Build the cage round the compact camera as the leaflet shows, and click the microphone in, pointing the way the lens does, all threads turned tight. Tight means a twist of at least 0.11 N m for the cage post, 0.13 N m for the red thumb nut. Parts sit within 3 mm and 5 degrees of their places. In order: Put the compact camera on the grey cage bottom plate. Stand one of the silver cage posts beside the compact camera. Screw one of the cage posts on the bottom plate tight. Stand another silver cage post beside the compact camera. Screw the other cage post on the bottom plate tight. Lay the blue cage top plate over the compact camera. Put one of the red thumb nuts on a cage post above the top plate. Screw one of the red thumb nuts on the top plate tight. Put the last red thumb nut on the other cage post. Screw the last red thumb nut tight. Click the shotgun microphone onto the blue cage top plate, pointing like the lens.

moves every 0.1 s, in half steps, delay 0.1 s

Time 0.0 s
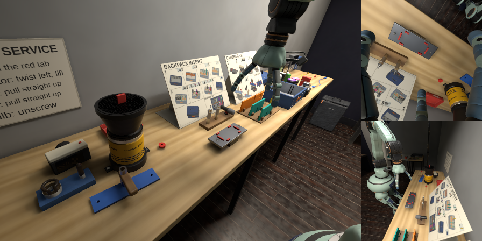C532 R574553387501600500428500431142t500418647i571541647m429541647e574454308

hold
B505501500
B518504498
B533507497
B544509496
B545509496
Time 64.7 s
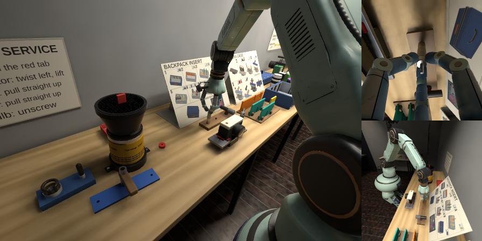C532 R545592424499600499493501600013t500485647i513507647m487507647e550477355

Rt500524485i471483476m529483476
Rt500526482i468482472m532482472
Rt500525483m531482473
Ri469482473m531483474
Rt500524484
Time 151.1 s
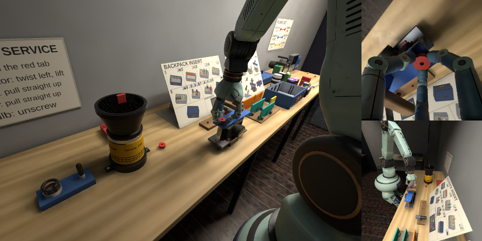C532 R548581385500600499425500566021t500481646i517508646m485510646e552456324

R499498498498612501500
R499498498498612501500
R500498500500612500500
R500498500500612500500
R499498498498610501500
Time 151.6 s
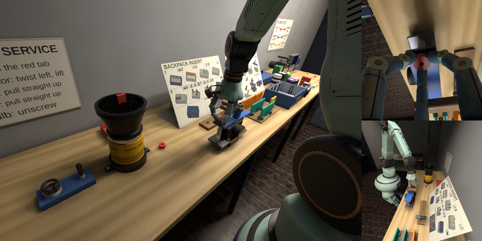C532 R548581385499600500520500598020t500482646i516509646m485509646e552456324

R500496500498612501500
R498496501500612500500
R497498500500612500500
R500498500500610500500
R500496500498610501500
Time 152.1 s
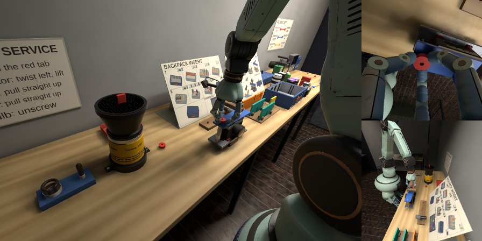C532 R548581384500600501594500533020t500482645i516509646m485509646e552455324

R498496501498614501500
R498498501500612500500
R500496500500610500500
R500496500500612500500
R500498500500612500500
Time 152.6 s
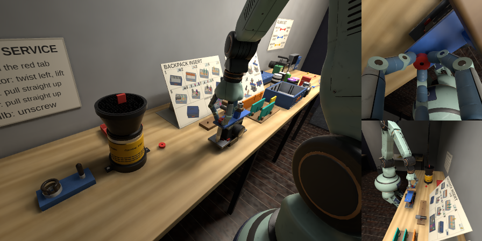C532 R548581384500600501576500435021t500482645i516509646m485509646e552455324

R500496500500612500500
R500496500500588500500
R500496500500542500500
R500496500
hold
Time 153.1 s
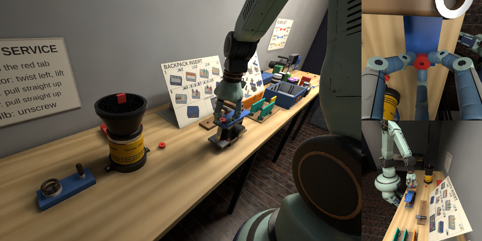C532 R548581384501600500525500403021t500482645i516509646m485509646e552455324

R500496500500500500500
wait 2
Rt500513494i481490490m518489490
Rt500499500i499500500m501500500
Rt500498500i502501500m498501500
R500498500t500496500i503502500m497502500
Rt500495500i504503499m495502499
Rt500494500i504503499m494502499
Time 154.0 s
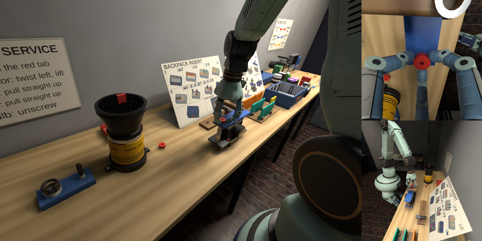C532 R548580385501600501525500403029t500477646i520511647m481512647e552455323

Rt500497501i503502500m496501500
hold
R500500500500476500500
R500500500500430500500
R500500500500400500500
